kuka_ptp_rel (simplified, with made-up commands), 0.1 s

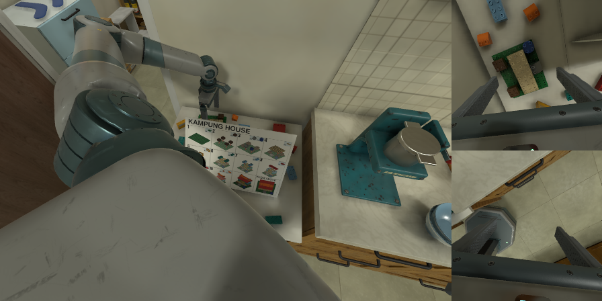R joints 122 64 -136 130 89 -69 61, 443 -359 311, 0 0 -100, 0 -100 0, 128. L joints 42 80 -73 98 77 -62 -39, 439 588 108, 0 0 -100, -85 -52 0, 128. Torso joints 830. Base. Head 51 59. Camera 97 54 800, 33 40 -85, 78 -63 0

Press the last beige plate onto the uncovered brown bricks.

; hold
